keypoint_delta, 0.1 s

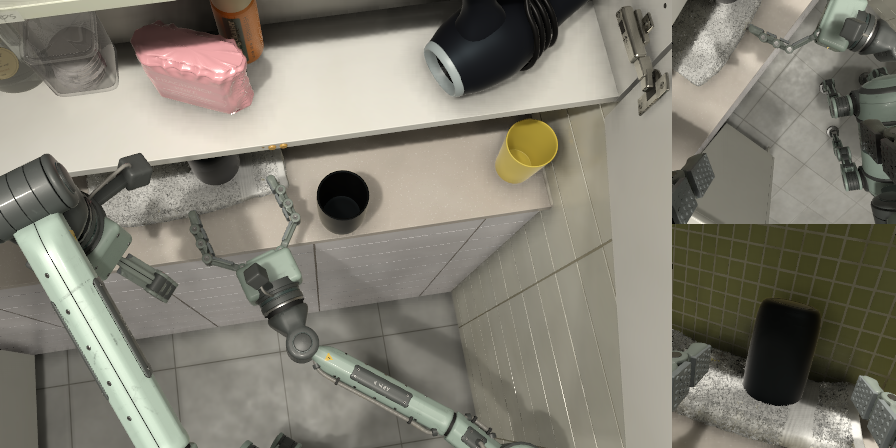R -143 967 299, -44 0 90, 90 0 44, 113. L -232 741 151, 0 100 0, 87 0 -49, 116. Camera 1048, 1 97 26, 100 -1 0

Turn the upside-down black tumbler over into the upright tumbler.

R509501513492499487484497501
